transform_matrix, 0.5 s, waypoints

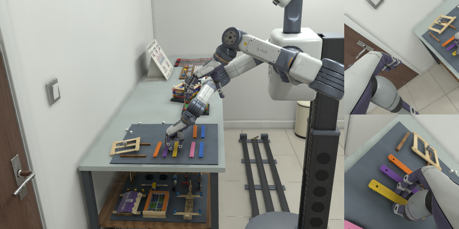R 547 143 21, 0 0 -100, 99 11 0, 15, tips 15 31 125, 24 61 126, 6 61 126, -10 40 64, -21 39 57. L 374 388 368, 0 0 -100, -100 0 0, 96, tips 15 12 123, 21 -106 124, 4 -106 125, -13 -107 122, -28 -104 102. Base. Camera 236 1556 761, 20 -91 -37, -98 -20 -6
right matrix: -0.108 0.994 -0.003 0.547 0.994 0.108 0.004 0.143 0.004 -0.003 -1.000 0.021; gripper: 0.015; thumb: 0.015 0.031 0.125; index: 0.024 0.061 0.126; middle: 0.006 0.061 0.126; ring: -0.010 0.040 0.064; little: -0.021 0.039 0.057
left matrix: 0.001 -1.000 0.000 0.374 -1.000 -0.001 -0.001 0.388 0.001 0.000 -1.000 0.368; gripper: 0.096; thumb: 0.015 0.012 0.123; index: 0.021 -0.106 0.124; middle: 0.004 -0.106 0.125; ring: -0.013 -0.107 0.122; little: -0.028 -0.104 0.102
base: 0.000 0.000 0.000

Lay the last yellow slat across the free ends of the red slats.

right matrix: -0.108 0.994 -0.002 0.547 0.994 0.108 0.004 0.143 0.005 -0.001 -1.000 0.024; gripper: 0.000; thumb: 0.015 0.036 0.123; index: 0.024 0.058 0.125; middle: 0.006 0.059 0.125; ring: -0.010 0.040 0.063; little: -0.021 0.039 0.058
